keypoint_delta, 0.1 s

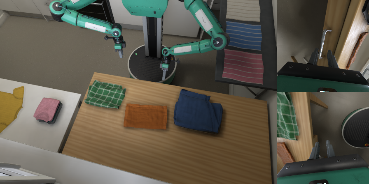R -231 1068 832, -1 97 -25, 6 25 97, 22. L 88 1234 711, -16 70 -69, -17 -71 -68, 30. Base. Camera 1984, -9 90 43, 100 9 0

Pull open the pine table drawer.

R500500500 L498512491499500501499500501 B500500500
